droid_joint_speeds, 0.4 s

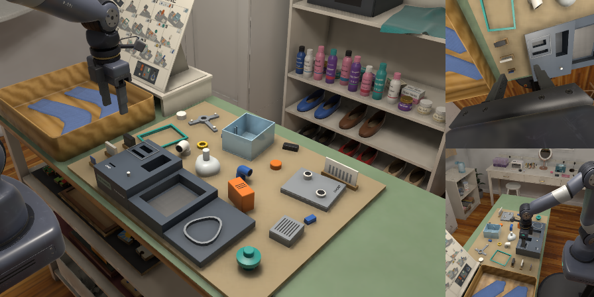R joints -13 22 99 0 59 12, 434 86 198, 0 -1 -100, 2 -100 1, 60. Torso joints 538. Base. Camera -80 -790 716, 59 58 -56, 69 -72 -2

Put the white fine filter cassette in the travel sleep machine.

[-0.35, 0.39, 0.18, 0.00, -0.57, 0.35, 0.46, 0.000, 0.000, 0.000, 0.000]
